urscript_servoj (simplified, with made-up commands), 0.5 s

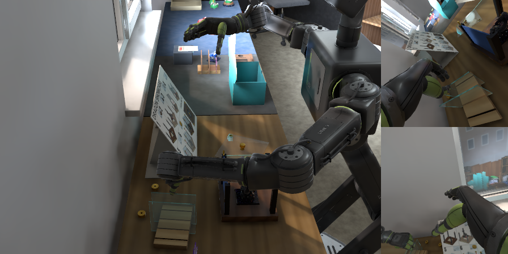R joints 94 59 -67 140 -141 67 -56, 454 -92 1278, 50 72 -47, 86 -36 35, 96, tips 15 -12 123, 21 106 124, 4 106 125, -13 107 122, -28 104 102. L joints 80 48 -90 67 131 -66 -92, 552 238 952, 16 -12 -98, 10 99 -11, 16, tips 15 -32 125, 24 -62 125, 6 -62 126, -10 -40 66, -21 -39 59. Torso joints 464. Camera 480 1144 1754, 1 -84 -54, -100 0 -2
right: servoj([1.6335, 1.0312, -1.1743, 2.4451, -2.4652, 1.1666, -0.9741])
right: rq_move(0)
right: set_thumb([0.015, -0.012, 0.123])
right: set_index([0.021, 0.106, 0.124])
right: set_middle([0.004, 0.106, 0.125])
right: set_ring([-0.013, 0.107, 0.122])
right: set_little([-0.028, 0.104, 0.102])
left: servoj([1.4042, 0.8380, -1.5750, 1.1756, 2.2788, -1.1469, -1.6070])
left: rq_move(213)
left: set_thumb([0.015, -0.032, 0.125])
left: set_index([0.024, -0.062, 0.125])
left: set_middle([0.006, -0.062, 0.126])
left: set_ring([-0.010, -0.040, 0.066])
left: set_little([-0.021, -0.039, 0.059])
set_torso([0.464])

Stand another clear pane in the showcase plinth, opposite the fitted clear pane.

right: servoj([1.6332, 1.0309, -1.1746, 2.4443, -2.4655, 1.1661, -0.9745])
left: servoj([1.3464, 0.8134, -1.5793, 1.1573, 2.2287, -1.0951, -1.6322])
left: set_ring([-0.010, -0.041, 0.066])
left: set_little([-0.021, -0.039, 0.060])
